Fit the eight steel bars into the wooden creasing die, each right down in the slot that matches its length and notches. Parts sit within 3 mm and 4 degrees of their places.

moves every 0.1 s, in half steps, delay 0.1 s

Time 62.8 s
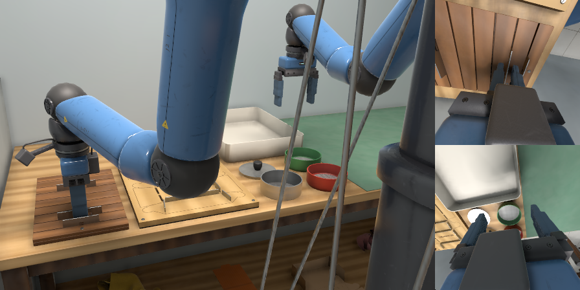C521 R555577539500600500595500532094e581541467 L430610440500600500535500406004e488559387

hold
L500496500
L500488500
L500478500
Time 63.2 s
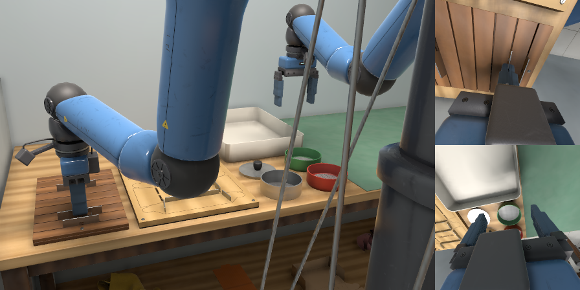C521 R555577539500600500595500532094e581541467 L430609440500600500535500406001e488559387

L500470500
L501466502500498500500
L506474513500490500500
L512484531500476500500
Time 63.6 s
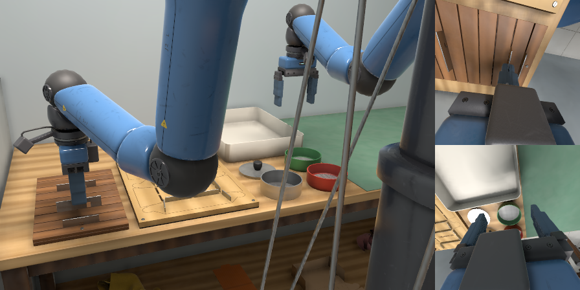C521 R555577539500600500595500532094e581541467 L430603441500600500538500407001e488559388

L521492557500456500500
L530496577500440500500
L535500590500430500500
L537500597500424500500
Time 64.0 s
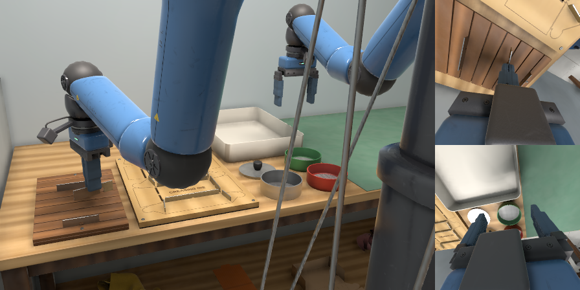C521 R555577539500600500595500532094e581541467 L435602454500600500567500426001e486558392

L540498597502422499500
L540498597502422499500
L538498598500422500500
L537498597500422500500
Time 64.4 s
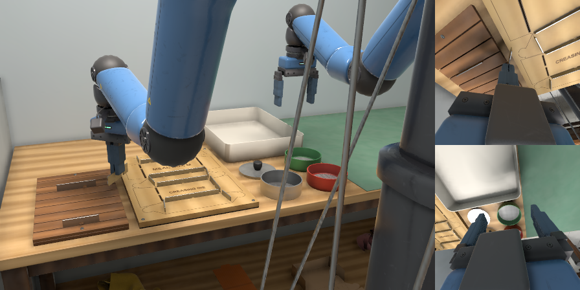C521 R555577539500600500595500532094e581541467 L444602478500600499598500482001e482553409

L535498590502428499500
L532500580502436499500
L523506557503452500500
L516512536501470502500
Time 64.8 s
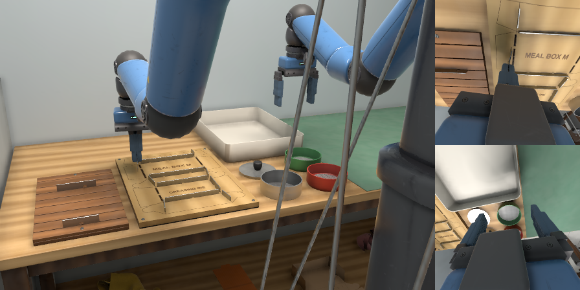C521 R555577539500600500595500532094e581541467 L451603496500600500596500529001e481548421

L506512515500486500500
L501508504
hold
hold
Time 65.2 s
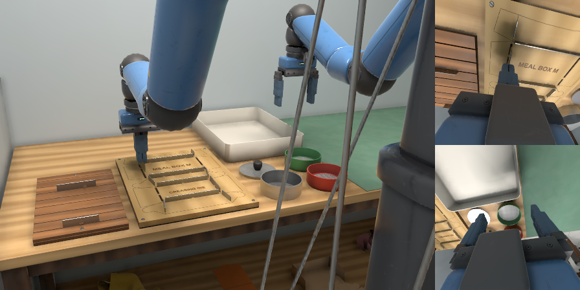C521 R555577539500600500595500532094e581541467 L452605498500600500594500535001e480546423

hold
L500508500
L501516502
L501516502
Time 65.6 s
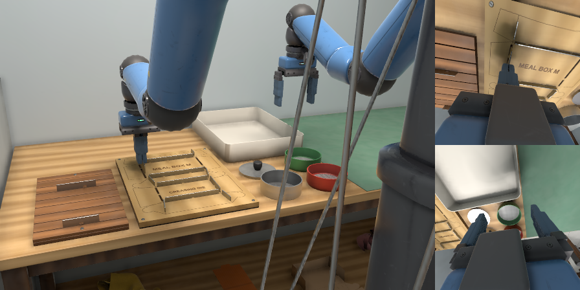C521 R555577539500600500595500532094e581541467 L452607498500600500594500535001e480546423

L500514500
L500512500
L500512500
L500512500
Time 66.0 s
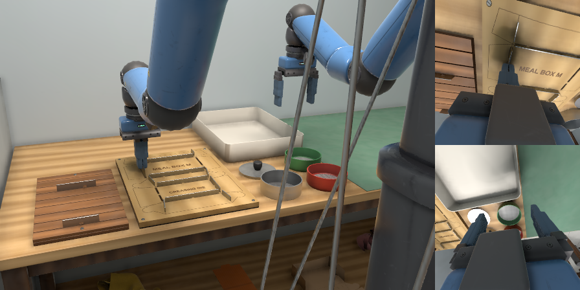C521 R555577539500600500595500532094e581541467 L452609498500600500594500535001e480546424

L500512500
hold
L502502499
hold
hold
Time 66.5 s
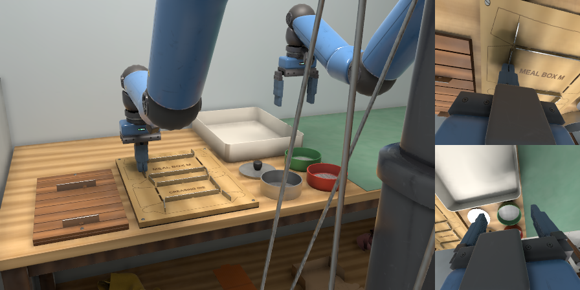C521 R555577539500600500595500532094e581541467 L452611498500600500594500535001e480546424

L500502500500500500517
hold
hold
hold
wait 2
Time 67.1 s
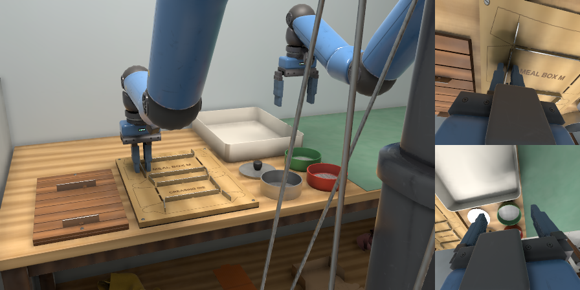C521 R555577539500600500595500532094e581541467 L452612498500600500594500535018e480546424

L499490498
L499474498
L499468491500506500500
L494468475500516500500
